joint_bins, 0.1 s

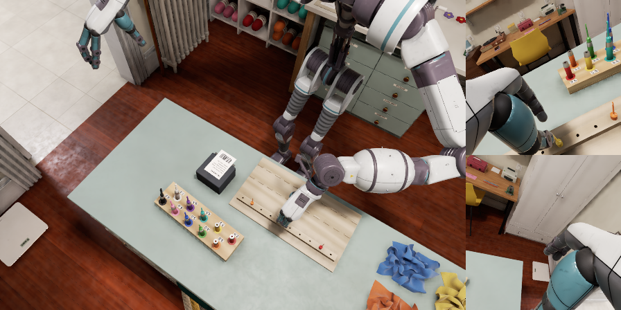R joints 95 46 -49 97 57 -104 47, 750 -292 586, -1 0 -100, 98 -20 -1, 119, tips 21 -13 152, 30 130 154, 6 130 155. L joints 34 59 -41 119 26 -64 64, 616 290 113, 9 -11 -99, -98 -16 -7, 8, tips 21 -38 154, 24 -78 155, 9 -54 93. Torso joints 550. Base. Camera 1027 415 1242, -35 -33 -87, -70 72 1

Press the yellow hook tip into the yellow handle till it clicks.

128 128 128 128 128 128 128 255 128 128 128 128 128 128 128 128 128 127 126 128 126 127 127 129 17 128 128 128 128 128 128 128 128 128 128 128 128 128
